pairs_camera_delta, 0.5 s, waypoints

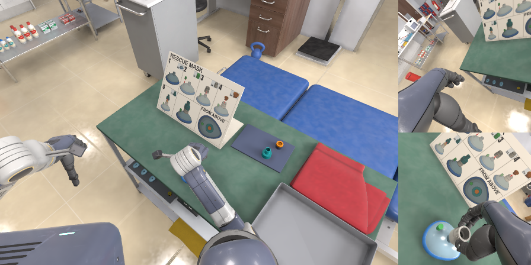R -21 117 896, 5 61 79, 20 -78 59, 22, tips 15 28 124, 24 64 125, 6 66 125, -11 43 56, -22 41 51. L -339 87 659, 5 61 79, 16 77 -61, 96, tips 15 12 123, 21 -106 124, 4 -106 125, -13 -107 122, -28 -104 102. Base. Camera 888, -5 -61 -79

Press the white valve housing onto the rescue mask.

R: position x=+0 y=+5 z=+7 rotation rx=+0.7 ry=+1.0 rz=-0.8 grip=-15 thumb thumb_x=+2 thumb_y=+26 thumb_z=-9 index index_x=-2 index_y=-14 index_z=-5 middle middle_x=+0 middle_y=-14 middle_z=-5 ring ring_x=+0 ring_y=+0 ring_z=+0 little little_x=+1 little_y=-1 little_z=+0 | L: position x=+0 y=+0 z=+0 | base forward=+0 left=+0 turn_left=+0.0
